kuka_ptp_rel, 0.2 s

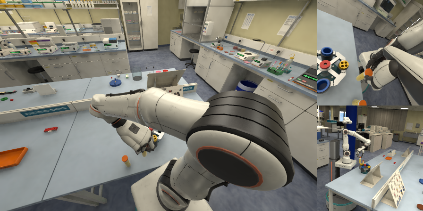R joints -25 -12 128 -51 123 125, 286 51 221, 0 0 -100, -79 -62 0, 25, tips 21 43 175, 33 88 177, 9 90 178, -15 61 79, -31 59 72. Torso joints 537. Base. Camera 12 115 759, 63 -37 -68, -50 -86 0

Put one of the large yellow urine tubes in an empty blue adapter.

PTP_REL {A1 2.11, A2 1.81, A3 -5.48, A4 -5.43, A5 6.04, A6 -6.29}
GRIP(10.0)
